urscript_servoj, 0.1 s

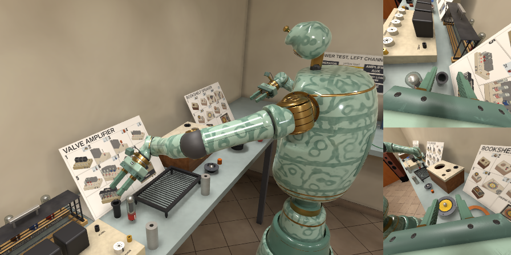R joints -4 50 32 107 -99 97 -87, 409 -383 267, 46 77 -43, 86 -51 2, 40. L joints 77 43 -96 66 62 -100 -37, 590 509 118, 23 77 -59, 96 -29 -2, 48. Torso joints 359. Base. Camera -106 1066 735, 50 -77 -40, -84 -55 0
servoj([-0.0764, 0.8762, 0.5610, 1.8722, -1.7292, 1.6935, -1.5150]) # right
rq_move(162) # right
servoj([1.3500, 0.7530, -1.6839, 1.1593, 1.0902, -1.7488, -0.6426]) # left
rq_move(144) # left
set_torso([0.359])
set_base([0.000, 0.000, 0.0000])

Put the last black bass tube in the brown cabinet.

servoj([-0.0769, 0.8754, 0.5615, 1.8721, -1.7285, 1.6939, -1.5161]) # right
servoj([1.3011, 0.6928, -1.6947, 1.0355, 1.0258, -1.6658, -0.6253]) # left
set_base([0.000, 0.000, 0.0001])
